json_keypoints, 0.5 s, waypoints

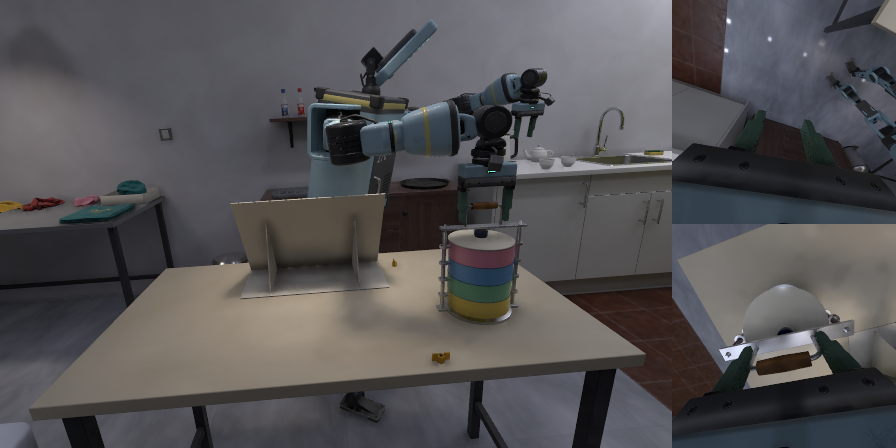R 482 -465 1056, 0 1 -100, -89 -46 0, 86. L 556 322 1190, -8 12 -99, -79 -61 -1, 50. Base. Camera 534 -1306 1287, -44 85 -29, 89 44 -5
{"right": {"points": [481.3, -465.3, 1176.4, 528.9, -440.4, 1056.7, 434.3, -488.7, 1056.2]}, "left": {"points": [566.0, 307.4, 1308.9, 528.4, 300.1, 1189.9, 584.1, 343.1, 1190.5]}, "base": [0.0, 0.0, 0.000]}

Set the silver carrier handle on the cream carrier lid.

{"right": {"points": [481.3, -464.4, 1169.5, 524.4, -442.3, 1049.6, 438.8, -486.7, 1049.4]}, "left": {"points": [566.8, 308.1, 1309.8, 528.1, 299.8, 1191.2, 583.7, 342.9, 1190.9]}, "base": [0.3, 0.5, 0.001]}
